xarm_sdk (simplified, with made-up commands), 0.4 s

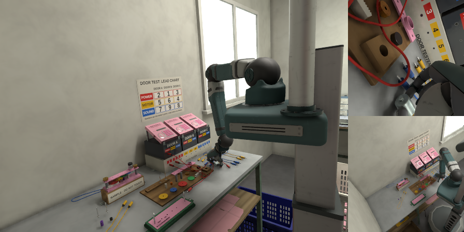R 372 -262 7, -8 -39 -92, 98 -19 0, 9, tips 18 30 106, 18 64 108, 6 44 66. Camera -75 733 527, 58 -79 -18, -81 -57 -10
arm.set_servo_cartesian([372.3, -261.5, 6.8, 179.9, 23.6, 79.0])
arm.set_gripper_position(83)
arm.move_thumb(17.9, 29.6, 106.1)
arm.move_index(17.9, 63.8, 107.9)
arm.move_middle(6.2, 44.2, 65.5)

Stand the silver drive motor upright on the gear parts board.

arm.set_servo_cartesian([370.0, -264.8, 21.9, 180.0, 23.6, 78.6])
arm.set_gripper_position(69)
arm.move_thumb(17.8, 30.2, 105.3)
arm.move_index(18.2, 60.2, 106.2)
arm.move_middle(6.2, 44.2, 66.6)
